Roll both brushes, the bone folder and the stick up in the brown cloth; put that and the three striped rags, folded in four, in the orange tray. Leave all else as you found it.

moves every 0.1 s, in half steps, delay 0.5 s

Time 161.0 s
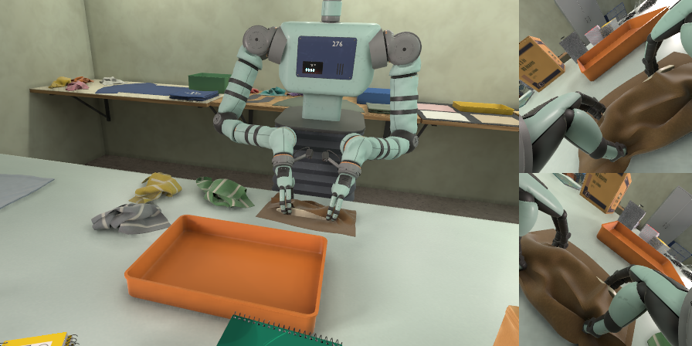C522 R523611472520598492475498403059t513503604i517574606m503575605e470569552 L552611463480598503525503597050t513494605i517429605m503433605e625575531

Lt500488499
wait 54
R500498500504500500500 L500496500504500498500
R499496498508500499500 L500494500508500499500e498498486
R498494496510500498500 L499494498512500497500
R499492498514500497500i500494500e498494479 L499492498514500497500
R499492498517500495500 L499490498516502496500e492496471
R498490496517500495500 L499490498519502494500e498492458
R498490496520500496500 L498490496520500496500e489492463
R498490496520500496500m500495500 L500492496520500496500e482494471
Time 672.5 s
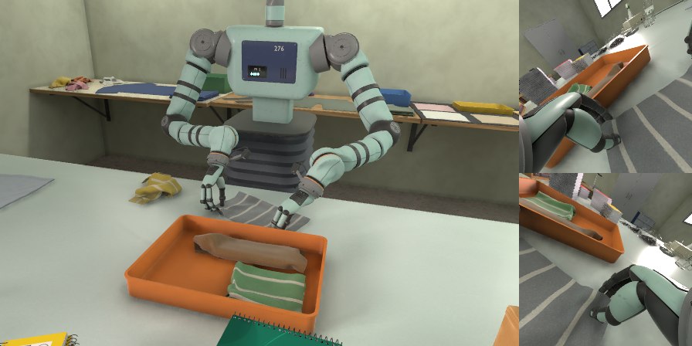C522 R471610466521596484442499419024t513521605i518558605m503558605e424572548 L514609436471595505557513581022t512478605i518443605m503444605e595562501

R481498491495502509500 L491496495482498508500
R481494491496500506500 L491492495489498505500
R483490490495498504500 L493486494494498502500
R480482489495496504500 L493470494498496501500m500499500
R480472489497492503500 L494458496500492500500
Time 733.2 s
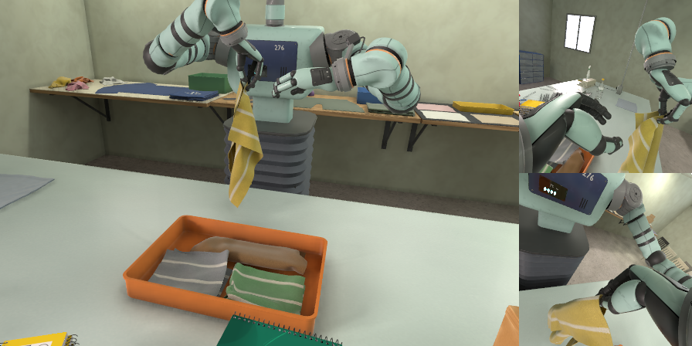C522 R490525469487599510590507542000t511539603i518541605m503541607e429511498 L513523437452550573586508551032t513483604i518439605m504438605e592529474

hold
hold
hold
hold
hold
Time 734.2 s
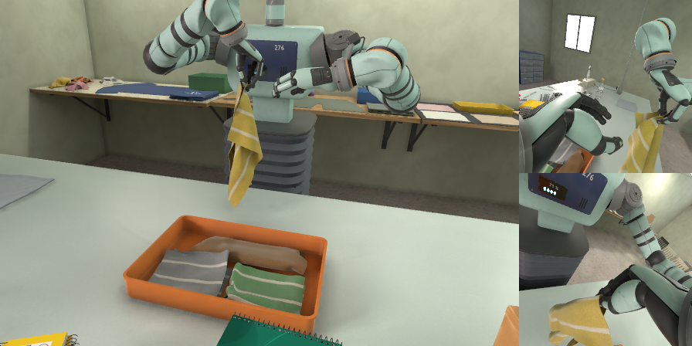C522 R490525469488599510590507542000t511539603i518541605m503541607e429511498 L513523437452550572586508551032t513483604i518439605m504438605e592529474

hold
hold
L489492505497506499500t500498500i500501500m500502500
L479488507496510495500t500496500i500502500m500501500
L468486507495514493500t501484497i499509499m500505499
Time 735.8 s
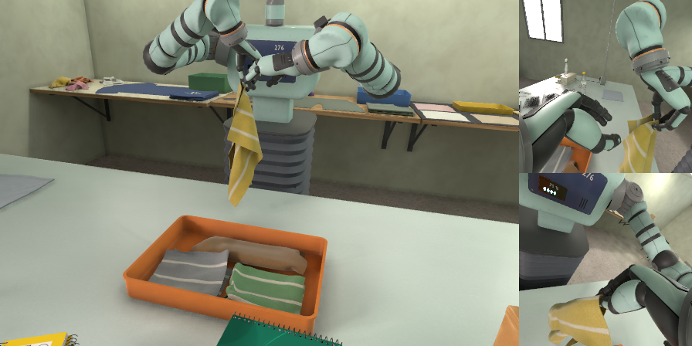C522 R490525469487599510590507542000t511539603i518541605m503541607e429511498 L498520440478560577597503525026t512480604i517441605m504441605e573518466

L489502515497506499500
hold
hold
L502496504
hold
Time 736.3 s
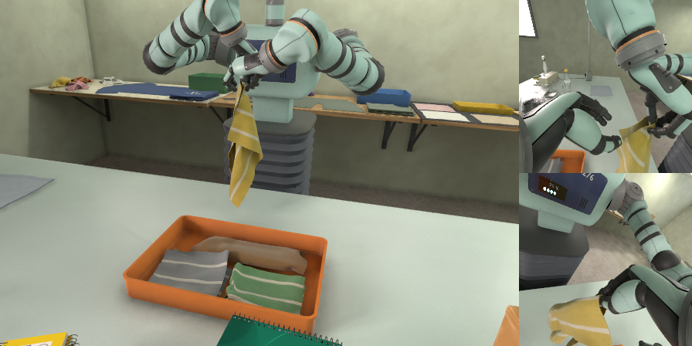C522 R490525469488599510590507542000t511539603i518541605m503541607e429511498 L488522448493566575600501509028t512481604i518441605m504441605e563516466

hold
hold
hold
hold
L499502509
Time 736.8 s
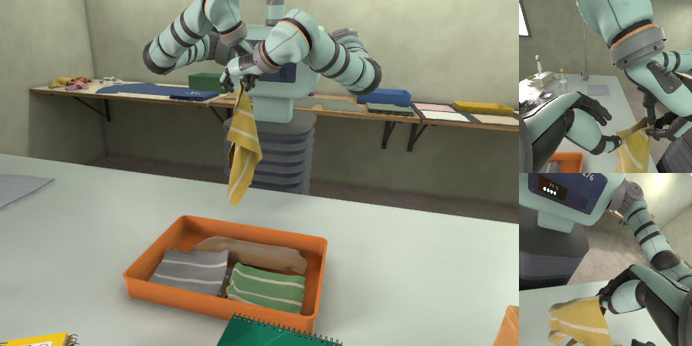C522 R490525469488599510590507542000t511539603i518541605m503541607e429511498 L487523449495567574600500506028t512481604i518441605m504441605e562516466

L498508516
L498512520
L498514522
L499516524
L497516525
L498512520
L499508513
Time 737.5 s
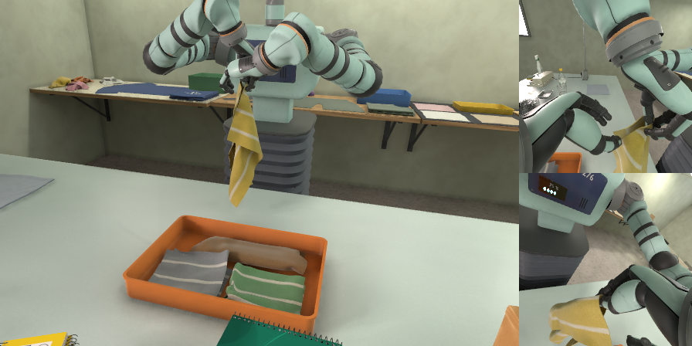C522 R490525469488599510590507542000t511539603i518541605m503541607e429511498 L487524451495567574600500506028t512481604i518441605m504441605e563518466

L499502509
hold
hold
Lt500497500i500502500m500503500
Lt501495500m500502500
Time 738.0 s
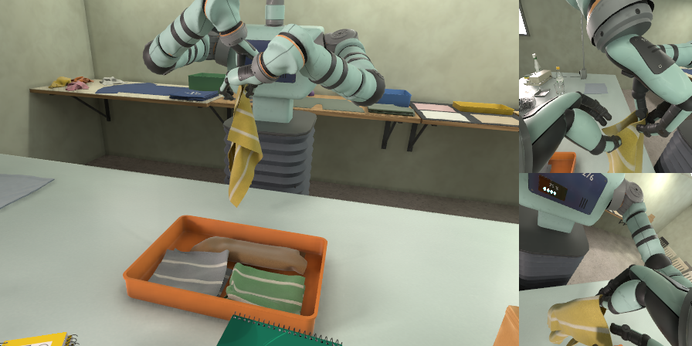C522 R490525469488599510590507542000t511539603i518541605m503541607e429511498 L486529456495567574600500506028t512481604i518441605m504441605e566523468

Lt502484496i500510498m500506498
Lt500497500i500502500m500502500
Lt501489497i500507498m500505498
Lt499505502i500498501m500500501
Lt500497500i500503500m500502500
Lt501486495i500510497m500506499
Lt500501501i500502501m500503501
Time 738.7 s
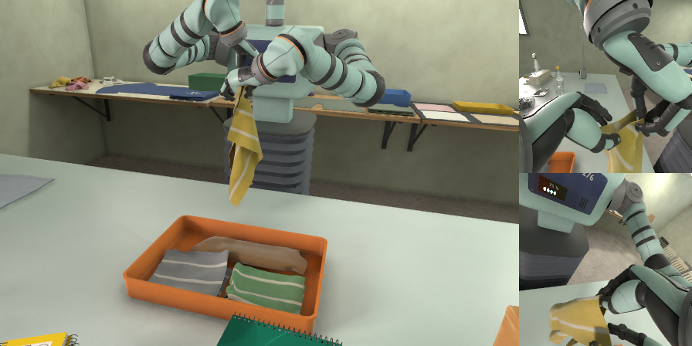C522 R490525469488599510590507542000t511539603i518541605m503541607e429511498 L486529457495567574600500506018t513475604i518444605m504444605e566524468

Lt500498500i500501500m500501500
Lt501489496i499507497m500504498
Lt503474486i499518491m500510495
Lt504473484i499518491m500510495
hold
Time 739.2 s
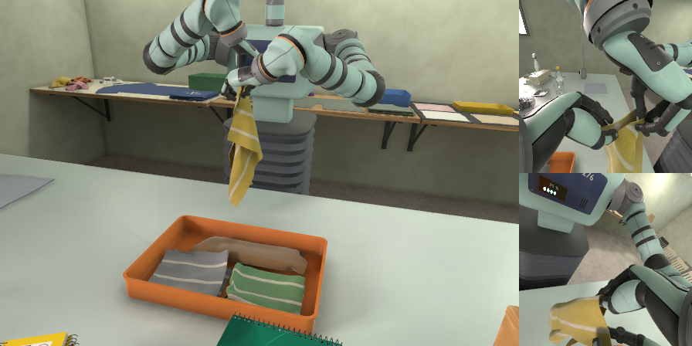C522 R490525469488599510590507542000t511539603i518541605m503541607e429511498 L486529457495567574600500506005t513468603i518451604m504448604e566524468

Lm501507497
Lt504476485i499518491
Lm501507497
hold
Lt504475485i499519491
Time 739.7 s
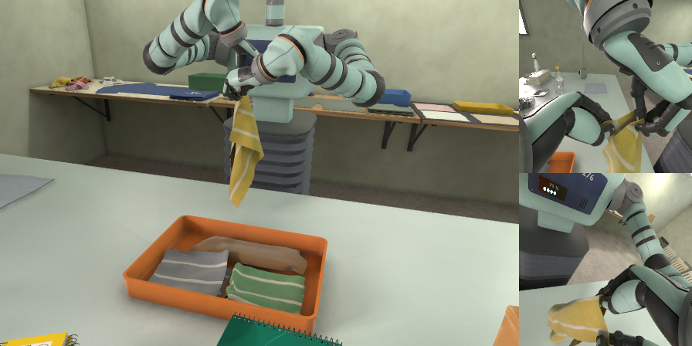C522 R490525469488599510590507542000t511539603i518541605m503541607e429511498 L486529457495567574600500506000t514461601i517454603m503455602e566524468

hold
Lt504475484i499519490
Lt504474484i498520490m500508497
Lm500508496
hold
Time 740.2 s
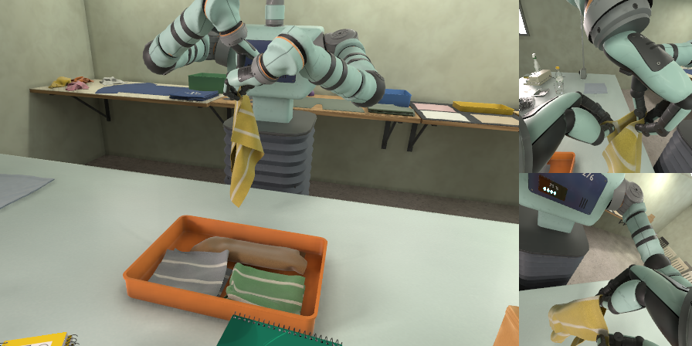C522 R490525469488599510590507542000t511539603i518541605m503541607e429511498 L486529457495567574600500506000t514461601i517454603m504456603e566524468

Lt503473483i498520489m499509495
hold
hold
Lt504473483m502507497
Li499521489
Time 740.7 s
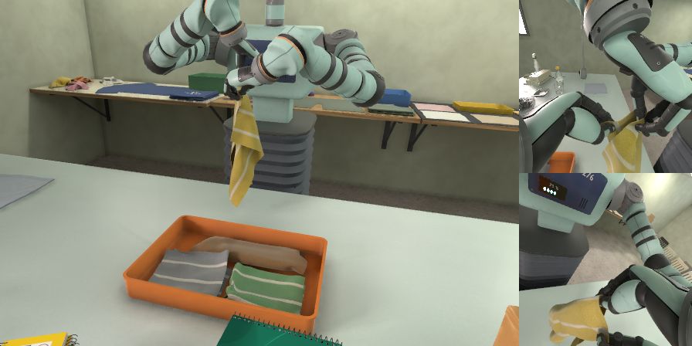C522 R490525469488599510590507542000t511539603i518541605m503541607e429511498 L486529457495567574600500506000t514461602i518455604m505456603e566524468

hold
Lm500507496
Lt504472483
hold
Lt504472482
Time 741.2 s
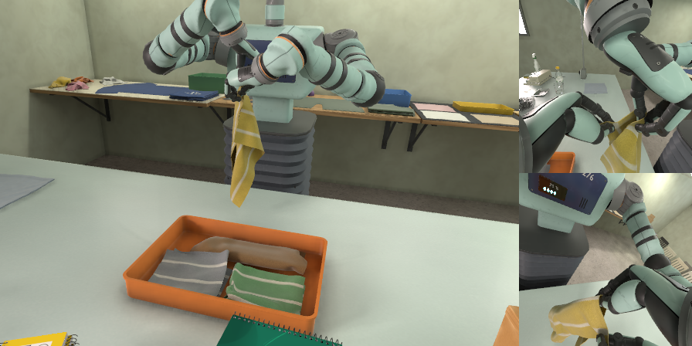C522 R490525469488599510590507542000t511539603i518541605m503541607e429511498 L486529457495567574600500506000t513461602i517455604m503459602e566524468

Li498522488
Lt504472482m501508496
hold
hold
Li497522488
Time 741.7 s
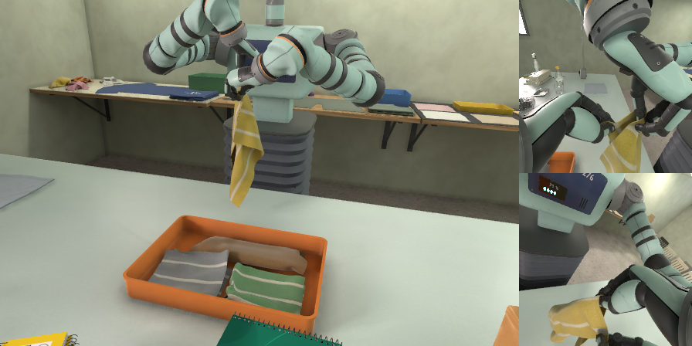C522 R490525469488599510590507542000t511539603i518541605m503541607e429511498 L486529457495567574600500506000t514460602i517455605m503459603e566524468

hold
hold
Lm498509494
hold
hold
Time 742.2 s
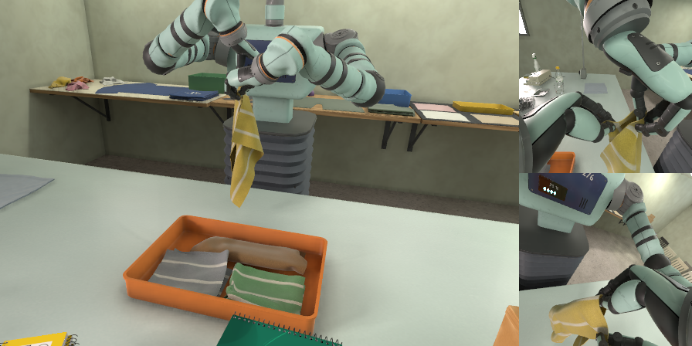C522 R490525468488599510590507542000t511539603i518541605m503541607e429511498 L486529457495567574600500506000t515460602i519455605m506458604e566524468

hold
hold
hold
hold
hold
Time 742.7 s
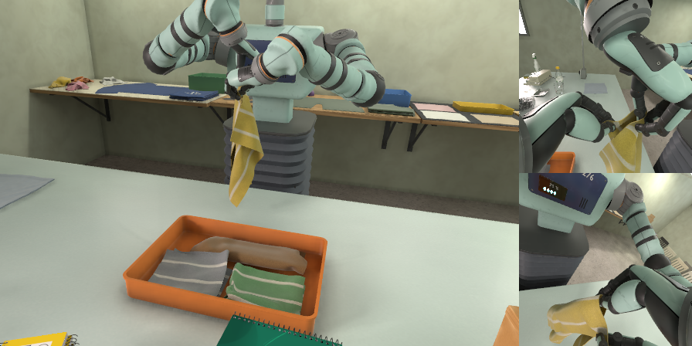C522 R490525469488599510590507542000t511539603i518541605m503541607e429511498 L486529457495567574600500506000t515460602i519455605m506457605e566524468

hold
hold
hold
hold
hold
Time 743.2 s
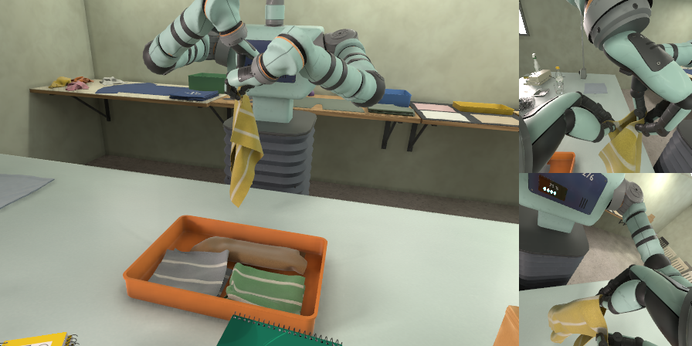C522 R490525469488599510590507542000t511539603i518541605m503541607e429511498 L486529457495567574600500506000t515460602i519455605m506457605e566524468

hold
hold
hold
Rt506530480i496476486
Rt504521488i498484491m501491493
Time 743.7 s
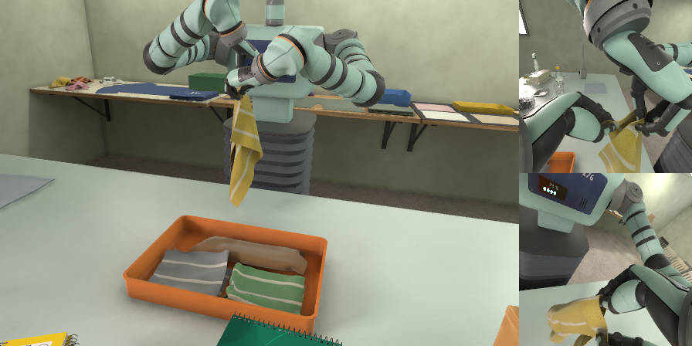C522 R490525469488599510590507542000t511539603i518541605m503541607e429511498 L486529457495567574600500506000t515460602i519455605m506457605e566524468

Rt502503498i499499499m501502497
Rt501491501i500508501m499508498
Rt500489501i500508500m498507498
Rt501488502i499505499m499506499
Rt500494501 L499498503
Rt500499501i500501500m500501501
Rt500497500i500503500m500503501
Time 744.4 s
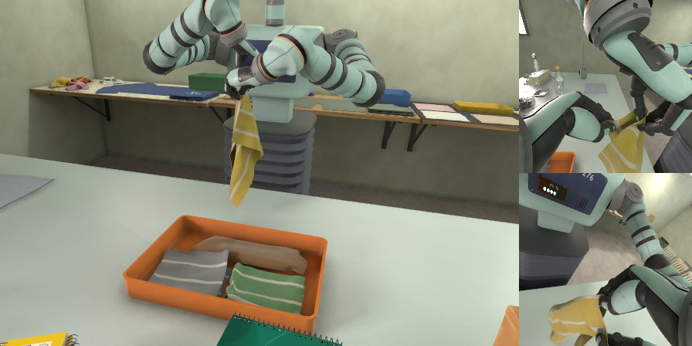C522 R490525469488599510590507542000t512539603i518544606m505544606e429511498 L486529457495567574600500506000t515460602i519455605m506457605e566524468

hold
hold
hold
Rt500497500i500503500m500503500
Rt500496500i500504500m500504500
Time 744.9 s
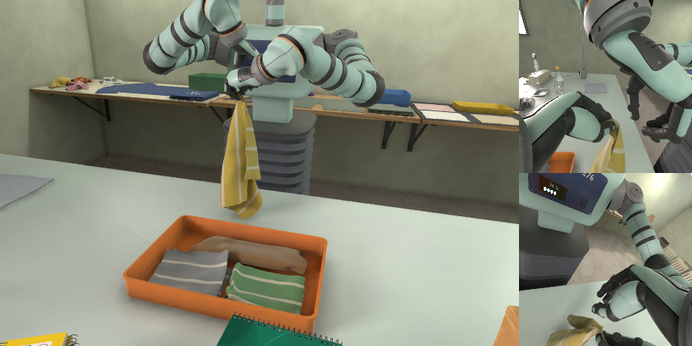C522 R490525469488599510590507542011t513528605i518551605m503551605e429511498 L486529457495567574600500506000t515460602i519455605m506457605e566524468

Ri500504500m500504500
hold
hold
hold
hold
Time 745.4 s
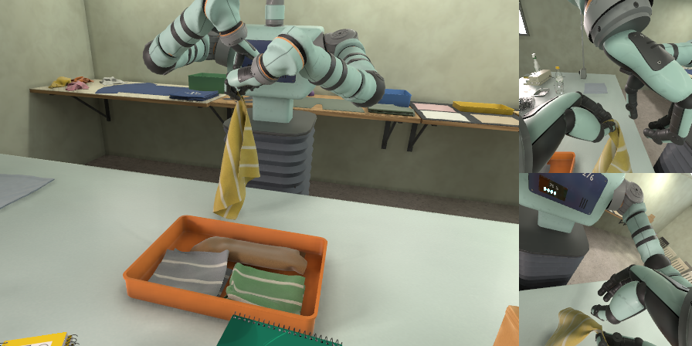C522 R490525469488599510590507542018t512524605i518554605m503555605e429511498 L486529457495567574600500506000t515460602i519455605m506457605e566524468

hold
hold
hold
hold
hold
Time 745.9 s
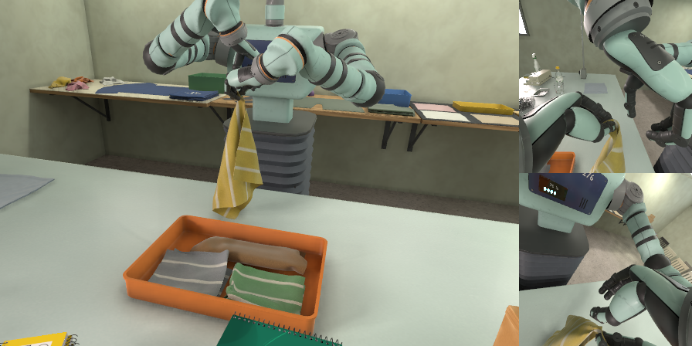C522 R490525469488599510590507542024t512521604i518558605m503558606e429511498 L486529457495567574600500506000t515460602i519455605m506457605e566524468

hold
R494478507500504500500t500497500i500503500m500503500
R487462510499512498500 L501496502499498498500
R482466509497516499500 L503494503
R479476511500518500500 L502494504
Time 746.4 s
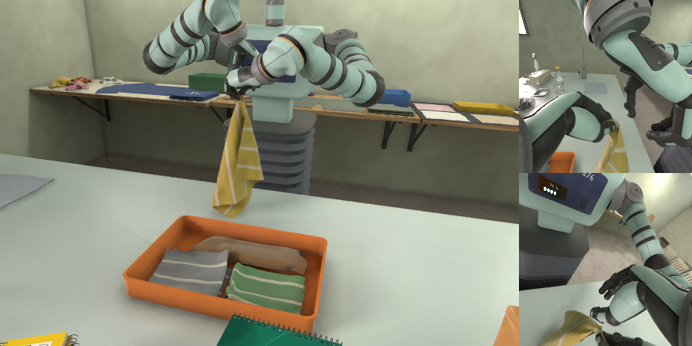C522 R490525469488599510590507542024t512521604i518558605m503558606e429511498 L486529457495567574600500506000t515460602i519455605m506457605e566524468

R477486512502520499500e474510511 L501494502496500500500
R475496513501522497500 L501492502494498500500
R470500512505524496500 L502492504493496499500
R469500513507524495500 L502492504491496499500
R469500513507526495500 L503490503489496500500
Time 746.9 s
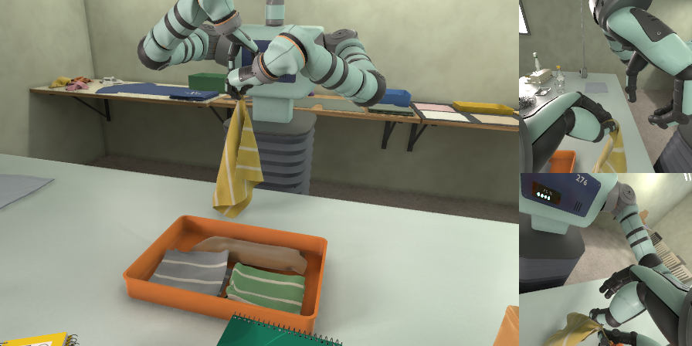C522 R487519470489599510594507534029t512519604i518560605m503561606e426508499 L487529457495567574600499507000t515460602i519455605m506457605e566524468

R467500514507528495500 L502490504488496498500
R464502513508528494500 L502490504488494496500
R464502513510528494500 L502490504486494497500
R466504512510530492500 L503490503485494500500
R466504512510530492500 L503490503485494500500
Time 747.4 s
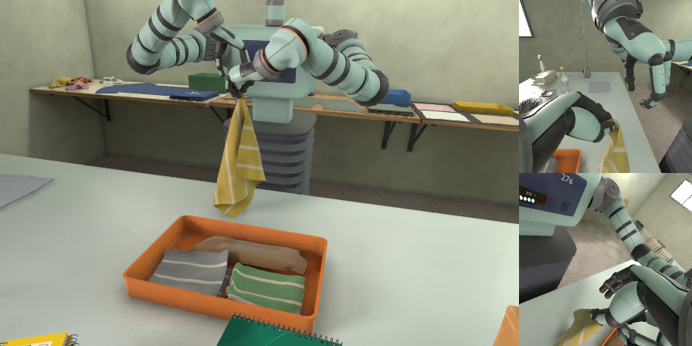C522 R479519473495599516599503512029t512519604i518561605m503561606e416512503 L487528457494572569600500509000t515460602i519455605m506457604e568523467

R466504512510528492500e469524534 L502490506486494497500
R466504512508528492500e473526535 L502490506486492497500
R470504510508528492500 L502490504486492497500
R471504510508528492500 L503490503486494497500
R473506509508526492500 L503490503487494499500
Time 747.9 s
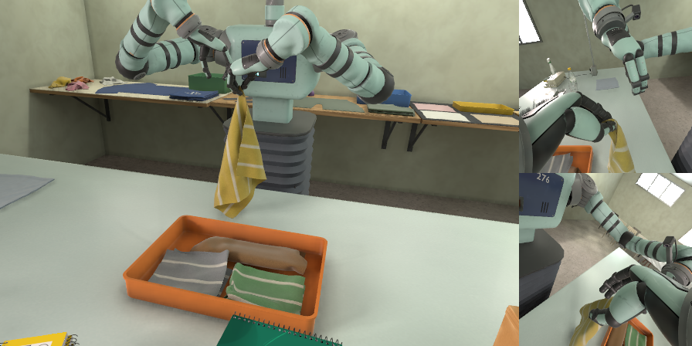C522 R470520476507597523599497484029t512519604i518561605m503561606e405517512 L487526457491581559599500515000t515460602i519454605m506458604e571522467

R475510508505524491500 L503492503487494499500
R475514508505524491500 L503492503488494496500
R475518508507524491500 L503492503488494496500
R473522509506526489500 L504490505488492496500
R473524509504526490500 L504490505488492496500
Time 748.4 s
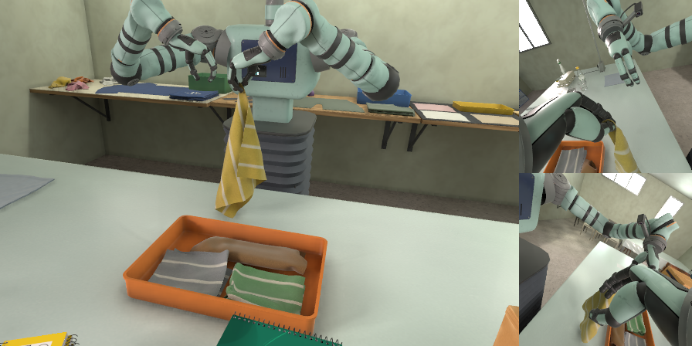C522 R461522478521594527590492458029t512519604i518561605m503561606e396523522 L488524457490588546598500522000t515460602i519454605m506458604e574520467

R475528508504526490500 L502490504488494496500
R477530507505526487500e499544546 L502492504485494495500
R478532505505526487500 L503492503485492495500
R481534506504526488500 L503492503487492495500
R483534505504526488500 L503492503487492495500
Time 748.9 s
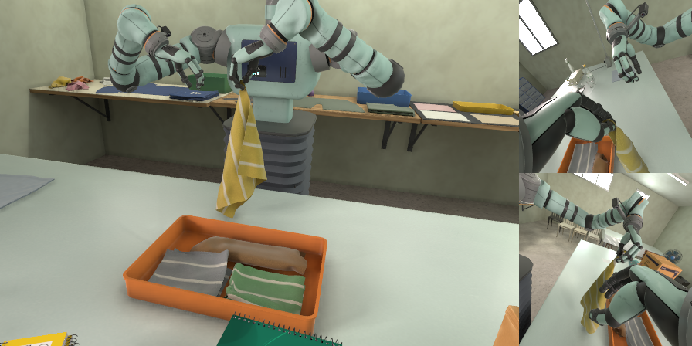C522 R454527480537590525576486437029t512519604i518561605m503561606e390530534 L488523457490593535596500528000t515460602i519454605m506458604e577517467

R484532504504524488500 L503492503485492495500
R489530505504524488500 L503492503485494495500
R493530505502524488500 L502492504487494495500
R496528502503524490500 L502492504487494495500
R498528501503526490500e524538531 L502492506484492493500
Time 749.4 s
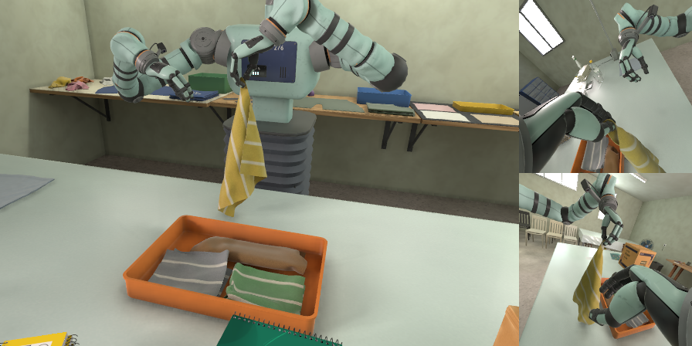C522 R448536481553583517556481419029t512519604i518561605m503561606e389541548 L488522457493597522594499535000t515460602i519454605m506458604e578514466

R500528500503526490500e529542534 L502494504484492492500
R500528500502528488500 L500494504484492492500
R499528498502528488500 L500494506484492492500
R499528498500526489500 L502494506482492492500e488486498
R499526498500526489500 L502494504484492492500
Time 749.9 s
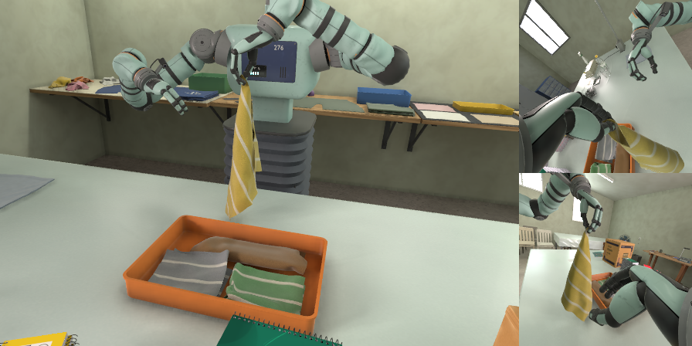C522 R446545481564576505533479408029t512519604i518561605m503561606e392551561 L489520457497600508591500541000t515460602i519454605m506458604e578510466

R501522497501522491500 L500494504486494493500
R502516499501516493500 L502496504489494494500
R502510499500512496500 L502496504491496495500
R500504500501508497500
hold
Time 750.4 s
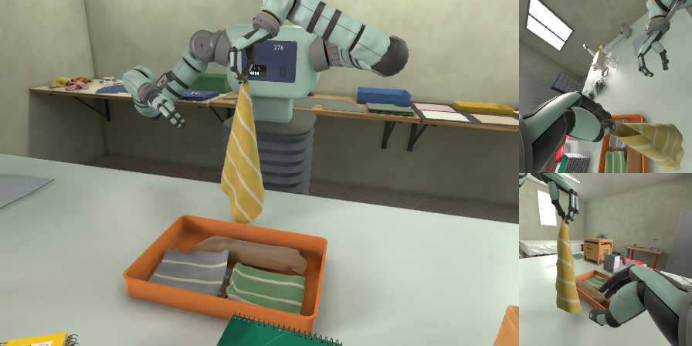C522 R445553480571570491508478403030t512519604i518561605m503561606e401561571 L489520457504600493588500547000t516459602i519454605m506458604e576505465

hold
hold
hold
R504496500 L503498503
L505498502
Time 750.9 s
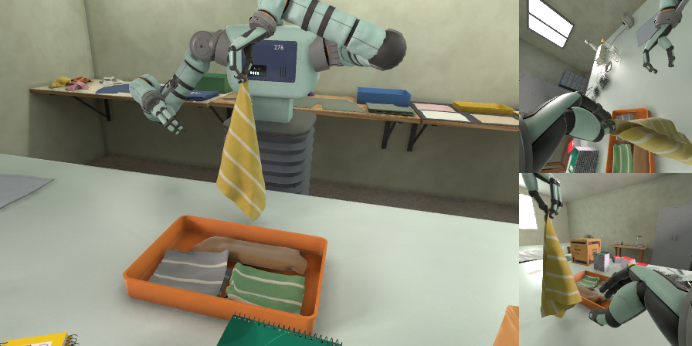C522 R445557479573565480492479402029t512519604i518561605m503561606e407566576 L489519457509598485586500551000t516459602i519454605m506458603e574501465

hold
hold
hold
hold
hold
